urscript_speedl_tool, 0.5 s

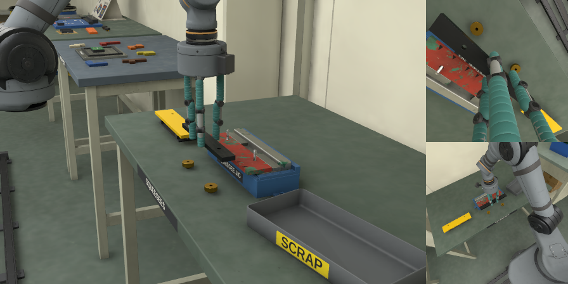R -20 365 1033, 1 100 1, -92 1 -38, 43. Base. Camera 467, 0 35 94, 100 0 0

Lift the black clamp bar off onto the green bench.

speedl(in_tool([-0.003, 0.105, 0.135, 0.00, 0.00, 0.00]), a=5)
rq_move(186)
set_base([0.000, 0.000, 0.000])
